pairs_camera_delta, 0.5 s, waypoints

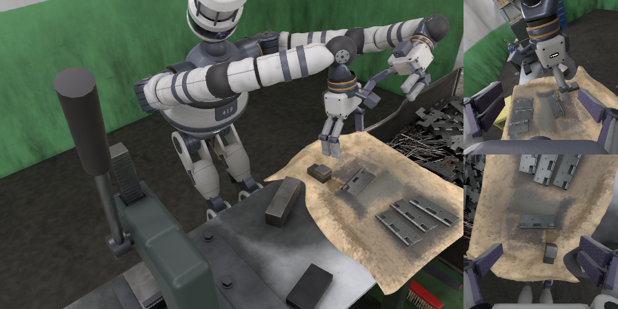R 285 -30 907, 22 83 51, -69 50 -52, 120. L 364 -143 876, -63 76 -18, -42 -13 90, 120. Camera 1487, -10 -79 -61

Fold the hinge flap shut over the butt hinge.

done
